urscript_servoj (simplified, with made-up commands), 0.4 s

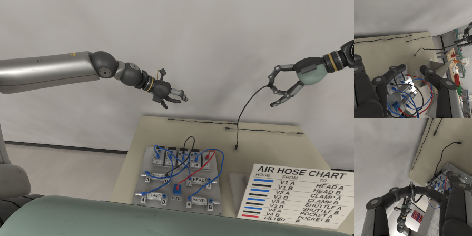R joints 134 67 -119 93 -64 39 -82, 587 -334 1270, 30 56 -77, -77 -32 -54, 6, tips 0 -14 129, 23 77 146, 0 10 131, -23 77 145. L joints 108 52 -106 117 -31 14 -122, 546 30 1199, 22 -75 -62, -38 -65 66, 30, tips 0 24 145, 23 -102 129, 0 -23 146, -23 -102 129. Torso joints 832. Base. Head 6 49. Camera 133 7 1555, 65 7 -76, 10 -99 0
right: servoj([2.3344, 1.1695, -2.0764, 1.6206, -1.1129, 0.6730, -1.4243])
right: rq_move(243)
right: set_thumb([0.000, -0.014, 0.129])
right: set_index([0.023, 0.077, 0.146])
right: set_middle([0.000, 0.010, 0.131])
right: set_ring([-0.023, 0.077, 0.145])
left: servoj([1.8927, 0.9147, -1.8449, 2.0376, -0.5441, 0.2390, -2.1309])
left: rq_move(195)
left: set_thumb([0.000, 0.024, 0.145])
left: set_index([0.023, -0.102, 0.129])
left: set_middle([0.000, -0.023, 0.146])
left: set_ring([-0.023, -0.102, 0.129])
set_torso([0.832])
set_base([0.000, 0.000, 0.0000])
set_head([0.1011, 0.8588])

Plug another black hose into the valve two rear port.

right: servoj([2.1951, 1.1902, -2.0087, 1.8157, -0.9224, 0.5241, -1.2515])
right: rq_move(255)
right: set_thumb([0.000, -0.001, 0.121])
right: set_index([0.023, 0.078, 0.145])
right: set_middle([0.000, -0.011, 0.116])
right: set_ring([-0.023, 0.078, 0.145])
left: set_thumb([0.000, 0.025, 0.145])
left: set_index([0.023, -0.103, 0.130])
set_base([0.000, 0.000, 0.0001])
set_head([0.1025, 0.8564])
